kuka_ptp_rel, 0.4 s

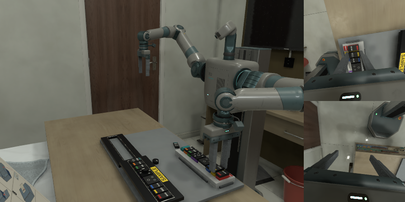R joints 11 125 -3 117 124 -83 20, 383 -501 256, 0 0 -100, 0 100 0, 128. L joints 122 77 -122 114 -84 86 127, 483 484 69, 0 0 -100, 100 4 0, 44. Torso joints 582. Base. Camera 1018 1086 545, -39 -88 -28, -92 40 1

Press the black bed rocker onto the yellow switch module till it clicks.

L: PTP_REL {A1 -0.44, A2 -0.01, A3 -0.11, A4 0.11, A5 -0.26, A6 -0.43, A7 0.63}
L: GRIP(31.3)
